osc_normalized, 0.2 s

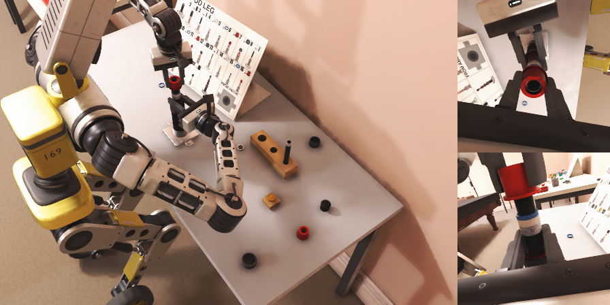R 333 3 161, -18 98 0, 98 18 0, 25. L 334 -1 236, 0 0 -100, -95 31 0, 33. Base. Camera -117 -929 1186, 35 51 -78, 82 -57 0

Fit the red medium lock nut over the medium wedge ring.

[0.000, 0.000, 0.000, 0.000, 0.000, 0.000, 1.00, 0.000, 0.000, -0.035, 0.000, 0.000, 0.000, 0.58, 0.000, 0.000, 0.000]
